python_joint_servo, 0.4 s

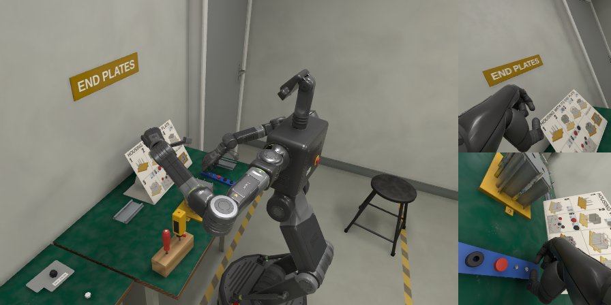R joints 51 38 -77 93 54 -39 -19, 487 -94 35, 27 -10 -96, 34 94 0, 4, tips 18 34 106, 18 61 108, 7 44 74, -10 40 66, -21 39 59. L joints 97 94 -83 112 127 -30 -18, 449 341 447, 44 -49 -75, -74 27 -61, 7, tips 18 -31 106, 18 -63 108, 6 -44 74, -10 -40 66, -21 -39 60. Torso joints 377. Base. Camera -351 1163 1138, 42 -73 -54, -85 -53 7
right.servo_j([0.891, 0.660, -1.346, 1.615, 0.941, -0.687, -0.330])
right.gripper.move(0.004)
right.move_thumb(0.018, 0.034, 0.106)
right.move_index(0.018, 0.061, 0.108)
right.move_middle(0.007, 0.044, 0.074)
right.move_ring(-0.010, 0.040, 0.066)
right.move_little(-0.021, 0.039, 0.059)
left.servo_j([1.685, 1.642, -1.453, 1.958, 2.218, -0.529, -0.313])
left.gripper.move(0.007)
left.move_thumb(0.018, -0.031, 0.106)
left.move_index(0.018, -0.063, 0.108)
left.move_middle(0.006, -0.044, 0.074)
left.move_ring(-0.010, -0.040, 0.066)
left.move_little(-0.021, -0.039, 0.060)
torso.move(0.377)
base.move(0.000, 0.000, 0.000)

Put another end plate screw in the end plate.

right.servo_j([0.879, 0.652, -1.350, 1.595, 0.937, -0.670, -0.339])
right.move_index(0.018, 0.060, 0.108)
right.move_ring(-0.010, 0.040, 0.065)
left.servo_j([1.685, 1.642, -1.452, 1.958, 2.216, -0.530, -0.310])
left.move_index(0.018, -0.062, 0.108)
